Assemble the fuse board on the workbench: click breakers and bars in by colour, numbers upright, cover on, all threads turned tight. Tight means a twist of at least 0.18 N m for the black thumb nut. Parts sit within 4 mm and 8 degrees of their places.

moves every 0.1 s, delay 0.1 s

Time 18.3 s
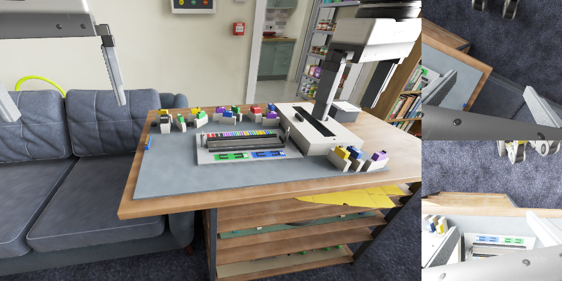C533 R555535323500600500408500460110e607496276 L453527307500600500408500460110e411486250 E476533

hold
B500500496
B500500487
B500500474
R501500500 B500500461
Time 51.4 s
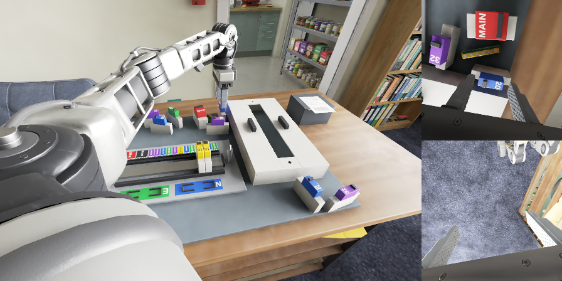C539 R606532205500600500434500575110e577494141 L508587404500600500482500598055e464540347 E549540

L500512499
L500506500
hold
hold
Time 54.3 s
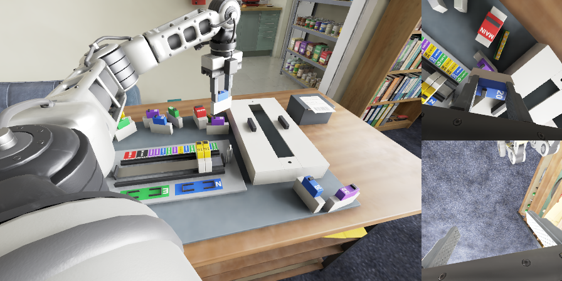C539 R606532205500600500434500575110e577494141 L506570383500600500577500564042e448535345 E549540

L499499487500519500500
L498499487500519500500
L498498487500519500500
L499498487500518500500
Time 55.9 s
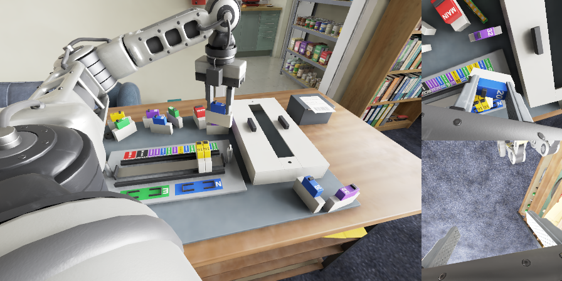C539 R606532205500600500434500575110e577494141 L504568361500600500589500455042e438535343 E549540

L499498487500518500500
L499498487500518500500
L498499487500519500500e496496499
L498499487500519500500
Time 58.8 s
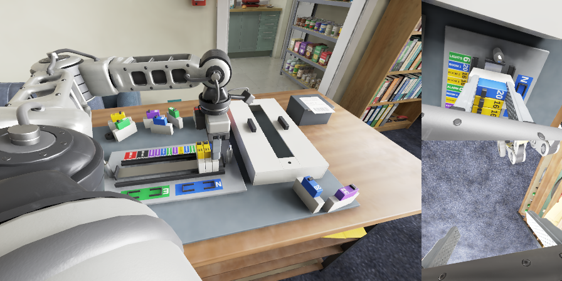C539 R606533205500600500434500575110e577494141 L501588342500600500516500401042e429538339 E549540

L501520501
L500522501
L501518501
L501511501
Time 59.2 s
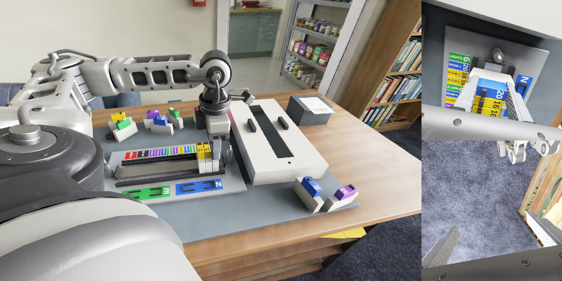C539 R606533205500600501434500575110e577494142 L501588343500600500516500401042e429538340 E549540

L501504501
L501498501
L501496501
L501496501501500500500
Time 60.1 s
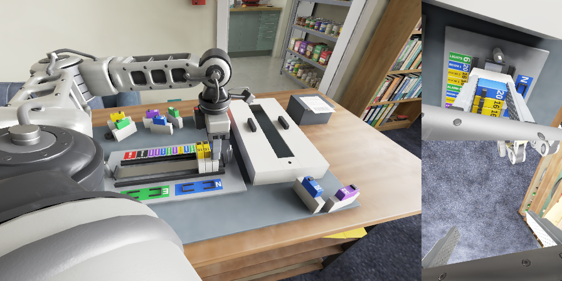C540 R606532205500600500434500575110e577494141 L501588342500600500516500401045e429538338 E549540

hold
L500499500
L500493499
L500485500
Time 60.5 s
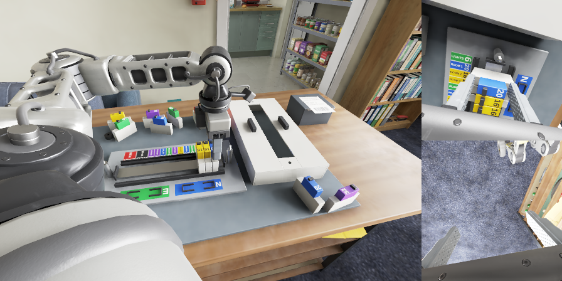C539 R606533205500600500434500575110e577494141 L501587342500600501516501401055e429538339 E549540

L498475501500498500500
L495468502499496500500
L489470505500491500500
L484478507500485500500
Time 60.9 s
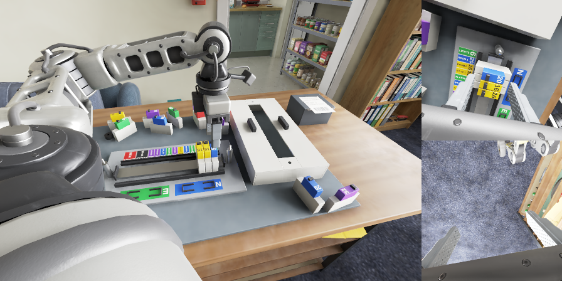C539 R606533205500600500434500575110e577494141 L499575343500600500520500402055e429536339 E549540

L480489509500482500500
L479496510500481500500
L479500510500481501500
L479500509500481501500
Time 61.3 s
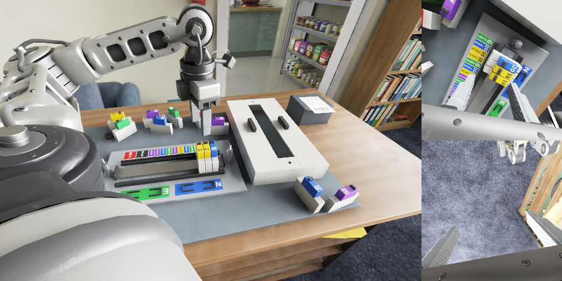C539 R606533205500600500434500575110e577494141 L491571347500600501546500411055e423534335 E549540

L479500510500481500500
L479501510500481500500
L479502510500481500500e486498489
L479502510500481500500e486499488
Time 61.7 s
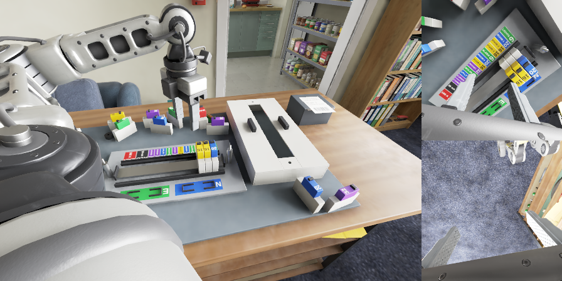C539 R606533205500600500434500575110e577494141 L483571350500600501566501425055e416532330 E549540

L479502510500481500500e487500489
L479503509500481500500
L479504510500481500500
L479505510500481500503
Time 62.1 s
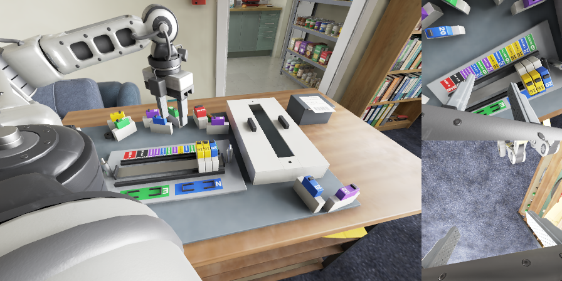C539 R606532205500600500434500575110e577494141 L473572355500600500586500450055e410531324 E549540

L479505509500481500500
L479505509500481500500
L479504510500481500500
L479504510500481501500
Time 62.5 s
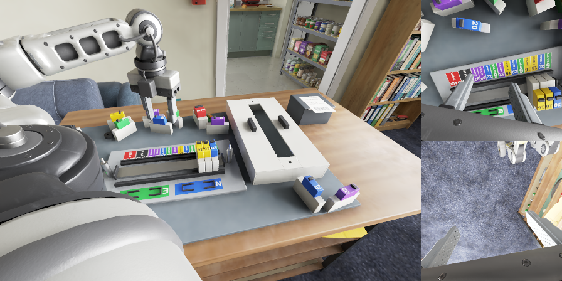C539 R606532205500600500434500575110e577494141 L464574359500600500597500476058e406530319 E549540

L479505510501482501500
L479505510501481500500
L479504510500481500500
L479504510500481500500
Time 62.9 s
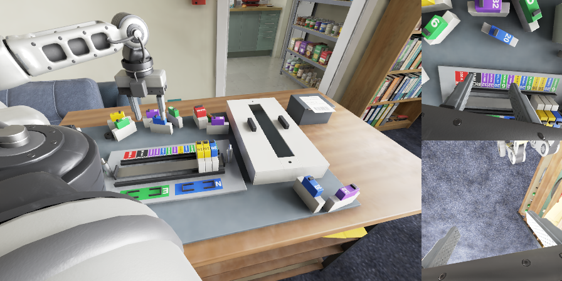C539 R606532205500600500434500575110e577494141 L455576363500600500600500505058e403528315 E549540

L479505510500481500500e495502493
L479505509500481500500
L479504510500481500500
L479504510500481500500
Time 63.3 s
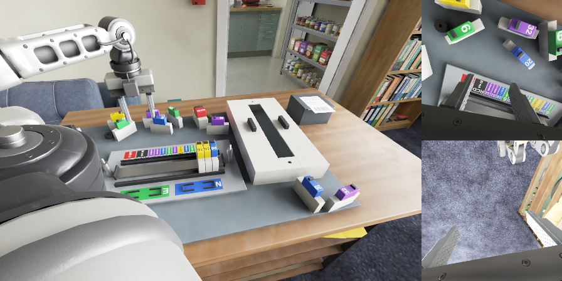C539 R606532205500600500434500575110e577494141 L446578368500600500595500532058e401529312 E549540

L479504510501481500500
L479505509500481500500
L479505509500481500500
L479505510500482501500
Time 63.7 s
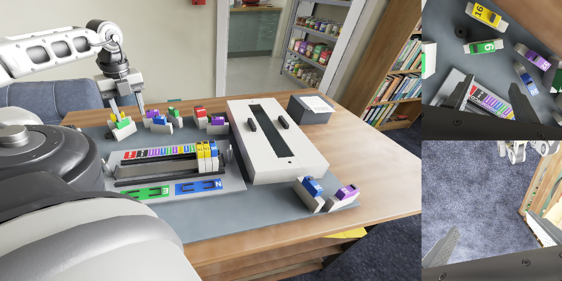C539 R606532205500600500434500575110e577494141 L438580371500600500584500555058e400528310 E549540

L479504510500482501500
L481504509500482500500
L485503507501486500500
L489502505501490500500e500503501
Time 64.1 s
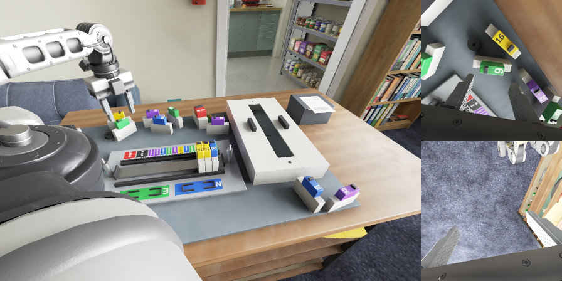C539 R606532205500600500434500575110e577494141 L428582376500600500563500577058e399527310 E549540

L494501503500495500500
hold
hold
hold
hold
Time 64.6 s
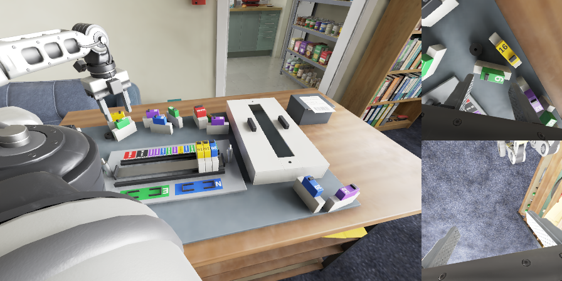C539 R606532205500600500434500575110e577494141 L426582377500600500559500581058e399528310 E549540

L500506500
L500512500
L500518500
L500520500
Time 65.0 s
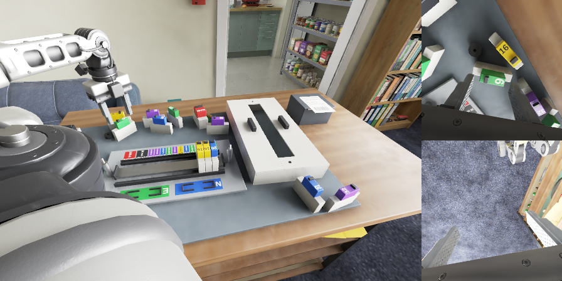C539 R606532205500600500434500575110e577494141 L426585377500600500559500581058e399528310 E549540

L500517500
L500512500
L500506500
L500502500
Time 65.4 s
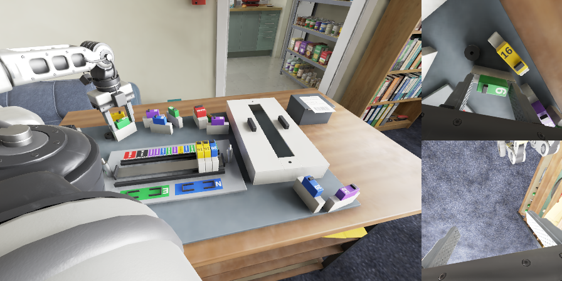C539 R606532205500600500434500575110e577494141 L426591377500600500559500581058e400528310 E549540

hold
L500500500500500500471
hold
hold
hold
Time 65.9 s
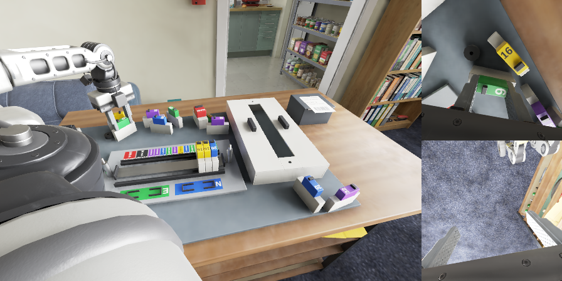C539 R606532205500600500434500575110e577494141 L426592377500600500559500581042e400528310 E549540

L501496500
L502490499500502500500
L506484496500507500500
L511479493500513500500
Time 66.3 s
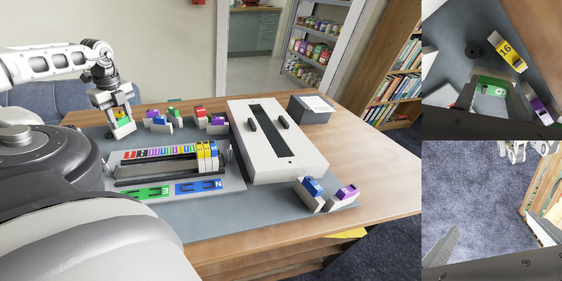C539 R606532205500600500434500575110e577494141 L427589376500600500561500580042e400527310 E549540

L515478490500516500500e498502497
L516479490500518500500
L516480490500519500500
L517481489499519500500
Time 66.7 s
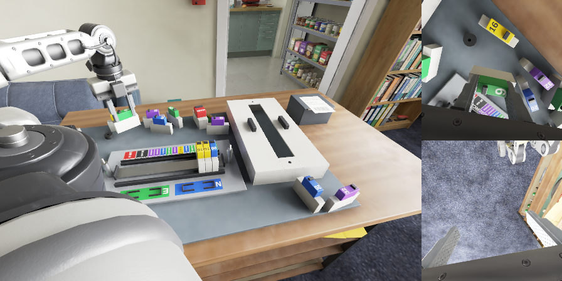C539 R606532205500600500434500575110e577494141 L433580373500600501578500562042e399528309 E549540

L517483489499519500500
L517485490500519500500
L516487490500519500500
L517490489500519500500
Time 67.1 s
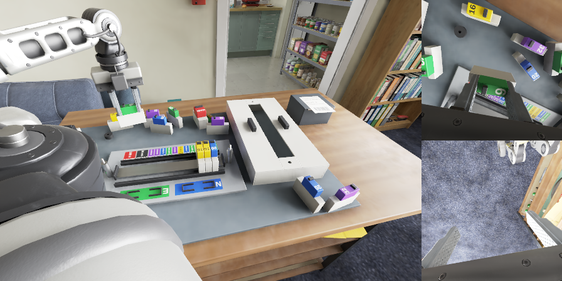C539 R606532205500600500434500575110e577494141 L440573368499600500592500538042e399527309 E549540

L517493489500519500500
L516496490500519500500e502504504
L516498490500519499500
L516499489500519499500
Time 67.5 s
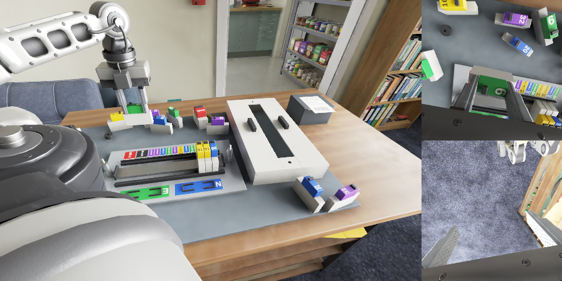C539 R606532205500600500434500575110e577494141 L447571364499600501599501510042e400528310 E549540

L517498489499519500500
L517498489499519500500
L517499490500519500500
L516499490500519500500
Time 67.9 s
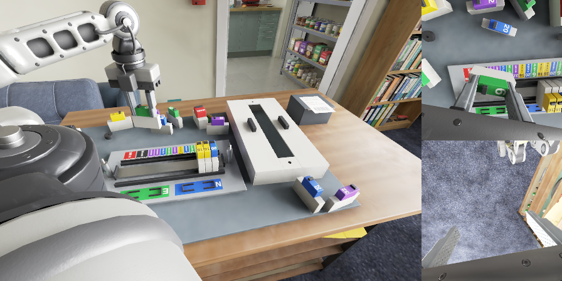C539 R606533205500600500434500575110e577494141 L454570359500600500598500482042e401529312 E549540

L516499489500519500500
L516499489500519500500
L516498489500519500500
L517498490500519500500
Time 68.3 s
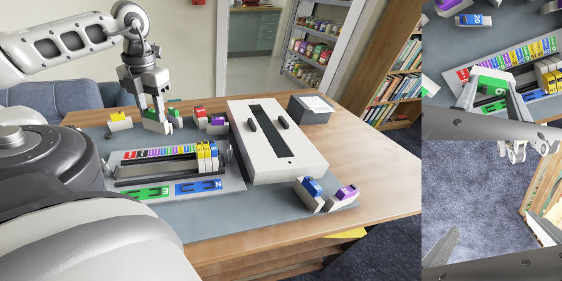C539 R606533205500600500434500575110e577494141 L461570354500600500589501455042e402529314 E549540

L517499490499519500500
L516499489499519500500e507505510
L516498489500518500500
L517498490500519499500
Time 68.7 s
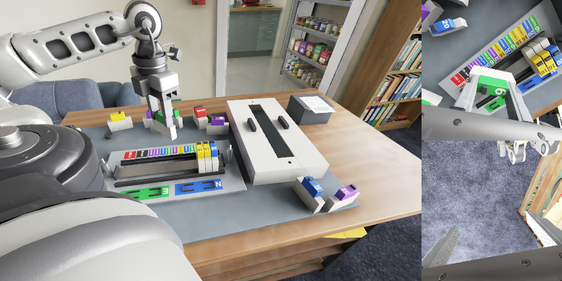C539 R606532205500600500434500575110e577494141 L468569350500600500573500431042e405530318 E549540

L517499490500519500500
L516499489500519500500
L516499489500519500500
L517499489500519499500
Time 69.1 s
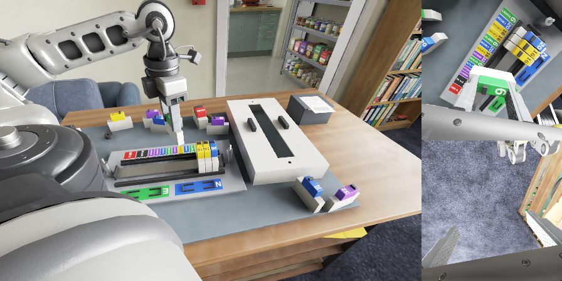C539 R606532205500600500434500575110e577494141 L474569346499600500554500416042e408531323 E549540

L517500490500518500500
L516502490500518500500
L514502491500517500500
L511502493500513500500
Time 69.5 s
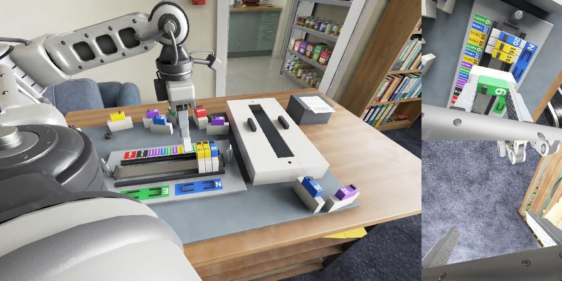C539 R606532205500600500434500575110e577494141 L482569341500600500529501404042e413532327 E549540

L506502496499507500500
L503501498499503500500
hold
hold
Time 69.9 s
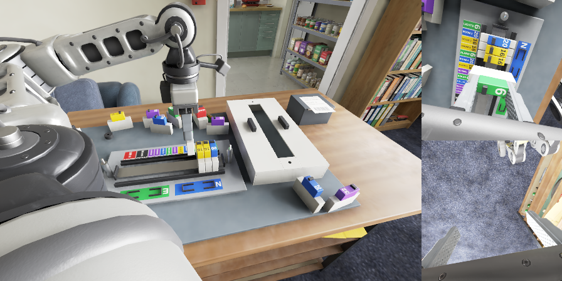C539 R606532205500600500434500575110e577494141 L485570339500600500516500401042e416532330 E549540

hold
L500507501
L501516501501500499500
L502526501
L503531501
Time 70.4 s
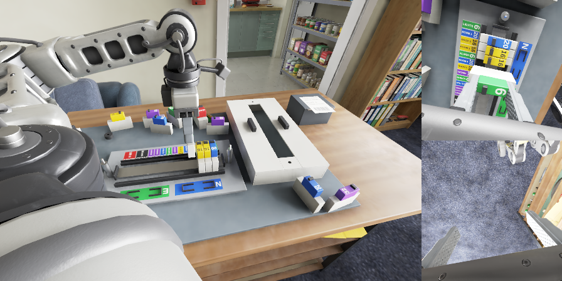C539 R606532205500600500434500575110e577494141 L485573339500600500516500401042e415532329 E549540

L503530501
L502524500
L501517500
L500512500
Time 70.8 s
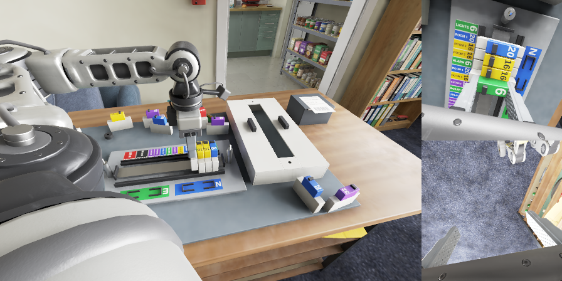C539 R606532205500600500434500575110e577494141 L486585340500600500516500401042e415532329 E549540

L500510500
L500513501
L500518501
L499520501
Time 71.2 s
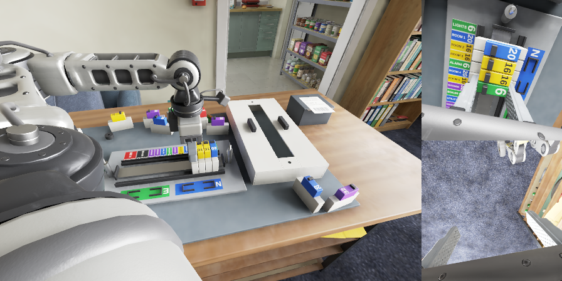C539 R606533205500600500434500575110e577494141 L486588340501600501516501401042e415533329 E549540

L499516501
L499510501
L499503501
L500497501
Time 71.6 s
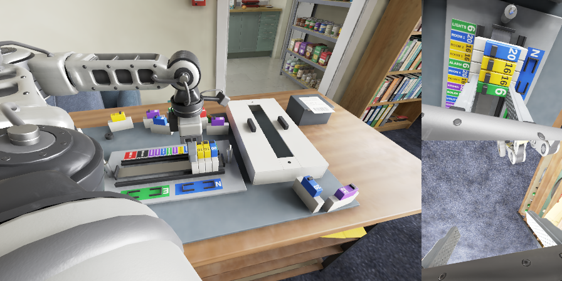C539 R606533205500600500434500575110e577494141 L486588340501600500516500401042e415532329 E549540

L500496501
hold
hold
hold
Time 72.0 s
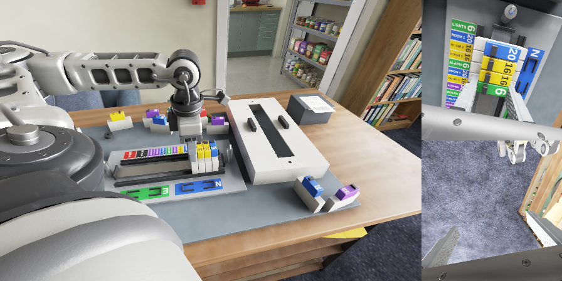C540 R606532205500600500434500575110e577494141 L486588340500600500516500401042e415532329 E549540

L500496501500500500513
hold
hold
hold
L499497499
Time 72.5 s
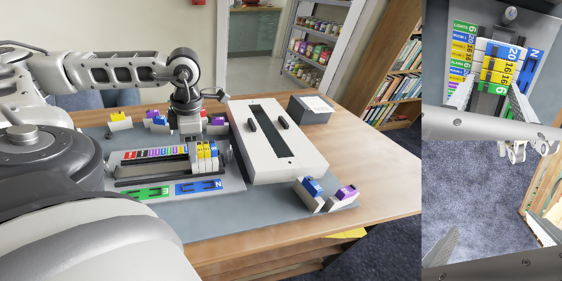C539 R606532205500600500434500575110e577494141 L486587340501600501516501401055e415532329 E549540

L499490499
L501480499
L504471499500499500500
L511469496
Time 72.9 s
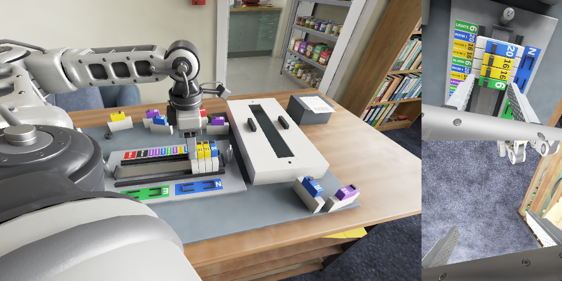C539 R606532205500600500434500575110e577494141 L486582340501600501516500401055e415532329 E549540

L520474492500499500500
L531483489500498500500
Re500500501 L540492486500497501500e545505527
L546500483500497501500
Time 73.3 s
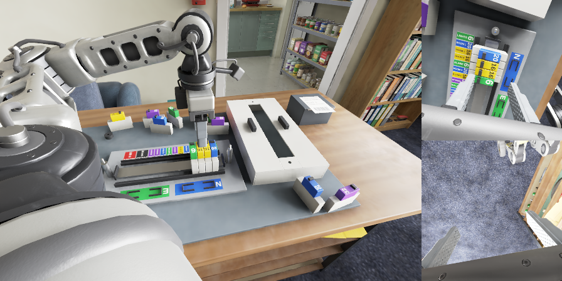C539 R606532205500600500434500575110e577494141 L494571337501600501518501402055e424534336 E549540

L549504483500497500500
L549508482500497500503
L549511482500497500500
L549512482500497499500
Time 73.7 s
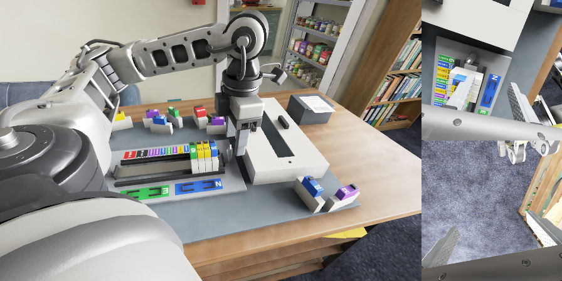C539 R606532205500600500434500575110e577494141 L515572330500600501522501403055e447536345 E549540

L549512483500497499500
L548512483500497499503
L548512483500497500503
L545511484500497500500
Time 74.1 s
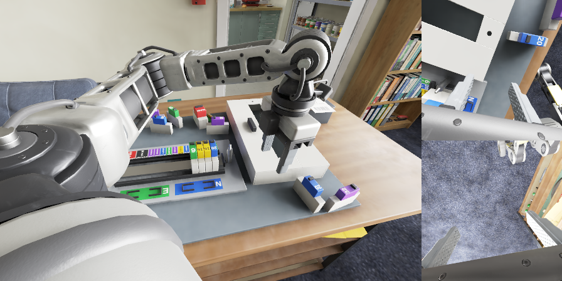C539 R606532205500600500434500575110e577494141 L533577323500600501526501403058e470539347 E549540

L539509486500498499500
L530507489500498499500
L520505493
L512503496
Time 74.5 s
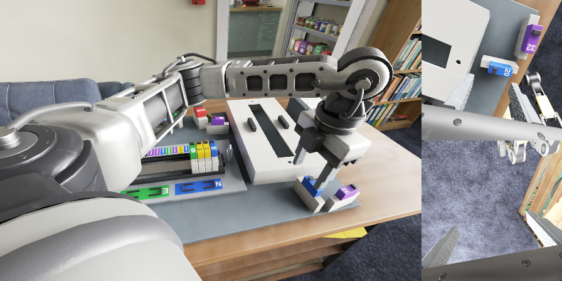C539 R606532205500600500434500575110e577494141 L551581316500600501530501405058e487541343 E549540

hold
hold
hold
L500505500
